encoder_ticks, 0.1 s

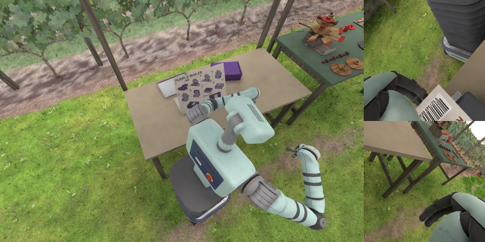R joints 42 53 -24 126 82 -108 76, 472 -194 972, 0 0 -100, 97 26 0, 44, tips 13 11 105, 17 67 105, 4 68 105. L joints 44 31 -19 88 107 -138 -17, 498 225 858, 9 41 -91, 21 88 42, 33, tips 12 -16 105, 18 -62 105, 4 -62 105. Torso joints 247. Base. Camera -270 -179 1964, 26 46 -85, 85 -53 -3
2526,2656,1771,3480,2982,821,2911,44,13,11,105,17,67,105,4,68,105,2552,2402,1831,3051,3266,483,1858,33,12,-16,105,18,-62,105,4,-62,105,247,0,0,2048

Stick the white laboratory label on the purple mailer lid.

2526,2656,1771,3480,2983,821,2911,44,13,11,104,18,68,105,4,69,105,2555,2406,1829,3051,3272,482,1862,25,12,-20,105,18,-57,105,4,-57,105,247,0,0,2048
